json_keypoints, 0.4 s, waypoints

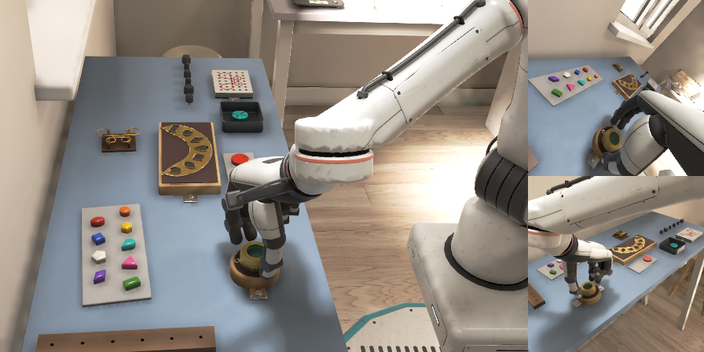R 520 153 48, -1 -1 -100, 37 -93 0, 63, tips 21 24 176, 34 108 178, 9 109 178, -14 57 94, -30 55 85. Base. Camera 596 865 684, -9 -81 -57, -100 6 8
{"arm": {"points": [521.3, 154.0, 168.4, 504.4, 191.5, 48.3, 534.7, 114.6, 48.4], "thumb": [21.1, 24.4, 176.4], "index": [33.9, 108.0, 178.0], "middle": [9.1, 108.6, 177.9], "ring": [-13.9, 56.8, 94.2], "little": [-30.2, 55.3, 84.8]}, "base": [0.0, 0.0, 0.000]}

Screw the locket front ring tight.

{"arm": {"points": [518.0, 154.8, 168.5, 479.2, 169.0, 48.5, 555.7, 137.7, 48.5], "thumb": [21.0, 24.5, 176.4], "index": [34.0, 108.1, 178.0], "middle": [9.4, 108.7, 177.9], "ring": [-14.0, 56.7, 94.2], "little": [-29.8, 55.1, 84.8]}, "base": [-0.5, 0.1, 0.000]}
